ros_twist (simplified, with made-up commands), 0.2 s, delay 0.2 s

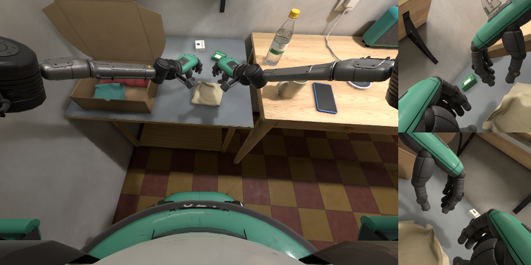R 654 -82 56, 35 21 -91, 79 47 41, 20, tips 15 29 124, 21 64 125, 4 64 125, -12 65 122, -27 67 110. L 662 15 63, 34 -23 -91, -74 54 -41, 22, tips 15 -28 125, 21 -65 125, 4 -65 125, -12 -66 122, -27 -68 109. Base. Head 0 55. Camera 129 0 543, 46 0 -89, 0 -100 0

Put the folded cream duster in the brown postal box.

right_twist: {linear: {x: 0.010, y: -0.006, z: 0.016}, angular: {x: 0.00, y: 0.00, z: 0.00}}
right_gripper: {position: 0.020}
right_thumb: {thumb_x: 0.000, thumb_y: 0.000, thumb_z: 0.000}
right_index: {index_x: 0.000, index_y: 0.000, index_z: 0.000}
right_middle: {middle_x: 0.000, middle_y: 0.000, middle_z: 0.000}
right_ring: {ring_x: 0.000, ring_y: 0.000, ring_z: 0.000}
right_little: {little_x: 0.000, little_y: 0.000, little_z: 0.000}
left_twist: {linear: {x: 0.004, y: 0.003, z: 0.011}, angular: {x: 0.00, y: 0.00, z: 0.00}}
left_gripper: {position: 0.022}
left_thumb: {thumb_x: 0.000, thumb_y: 0.000, thumb_z: 0.000}
left_index: {index_x: 0.000, index_y: 0.000, index_z: 0.000}
left_middle: {middle_x: 0.000, middle_y: 0.000, middle_z: 0.000}
left_ring: {ring_x: 0.000, ring_y: 0.000, ring_z: 0.000}
left_little: {little_x: 0.000, little_y: 0.000, little_z: 0.000}
cmd_vel: {linear: {x: 0.000, y: 0.000}, angular: {z: 0.00}}
head: {pan: 0.00, tilt: 0.00}
